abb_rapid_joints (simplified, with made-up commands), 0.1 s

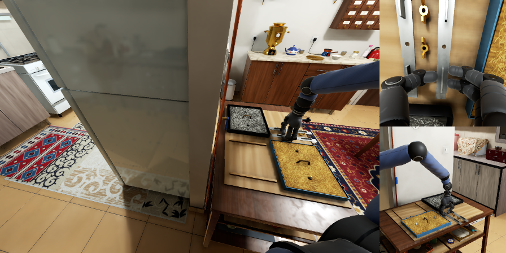R joints -41 118 7 91 -51 20 -46, 645 -766 18, 0 1 -100, -91 41 0, 18, tips 0 -21 158, 15 20 160, -15 20 160. Torso joints 588. Base. Camera 138 -27 654, 75 -16 -64, -22 -98 -1
MoveAbsJ [-41.0,118.1,6.5,91.0,-51.4,20.2,-45.7], v10, fine, tool0;
g_MoveTo 18.3;
Set_thumb [0.0,-21.1,158.4];
Set_index [15.2,19.7,160.2];
Set_middle [-15.2,19.7,159.8];
Set_torso [588.3];
Set_base [0.0,0.0,0.0];

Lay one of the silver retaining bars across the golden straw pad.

g_MoveTo 8.5;
Set_thumb [0.0,-16.1,158.4];
Set_index [15.2,14.7,160.2];
Set_middle [-15.2,14.7,159.8];
